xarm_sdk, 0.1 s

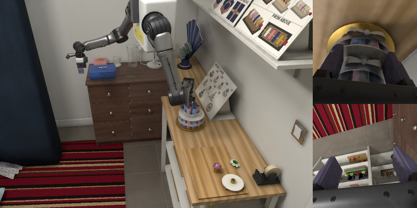R 432 -446 241, 0 0 -100, -24 -97 0, 94. L -226 62 104, 0 0 -100, -100 -9 0, 72. Base. Camera 435 1455 1098, -25 -80 -54, -95 30 0
right.set_servo_cartesian([431.6, -446.4, 240.9, -179.8, -0.2, -13.8])
right.set_gripper_position(850)
left.set_servo_cartesian([-225.9, 61.9, 103.8, -179.7, 0.0, -85.1])
left.set_gripper_position(652)
base.move(0.0, 0.0, 0.0)

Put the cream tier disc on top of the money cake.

right.set_servo_cartesian([431.6, -446.3, 240.9, -179.8, -0.2, -13.8])
left.set_servo_cartesian([-225.9, 62.0, 111.8, -179.9, 0.0, -85.1])
base.move(0.1, 0.1, 0.0)
